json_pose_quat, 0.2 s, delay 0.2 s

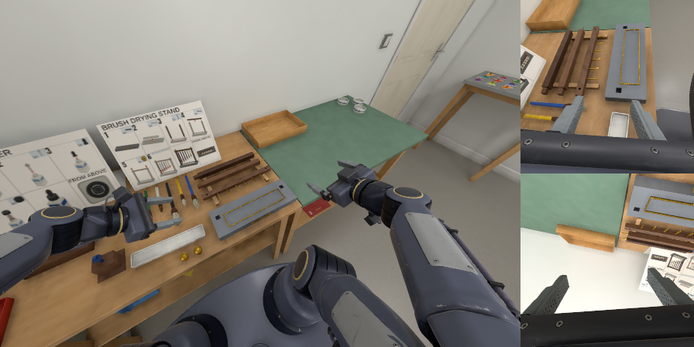R 276 -360 1103, 88 -5 -48, -11 95 -29, 110. L 382 99 1046, 27 -71 -65, -96 -17 -22, 65. Base. Camera 42 -32 1503, 60 -27 -75, -41 -91 0
{"right": {"position": [0.276, -0.360, 1.103], "rotation": [0.502, -0.124, 0.850, -0.100], "gripper": 0.110}, "left": {"position": [0.382, 0.099, 1.046], "rotation": [0.186, 0.667, -0.615, 0.377], "gripper": 0.065}, "base": [0.000, 0.000, 0.000]}

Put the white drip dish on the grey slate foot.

{"right": {"position": [0.277, -0.360, 1.103]}, "left": {"position": [0.381, 0.160, 0.967], "rotation": [0.262, 0.658, -0.619, 0.341], "gripper": 0.064}}
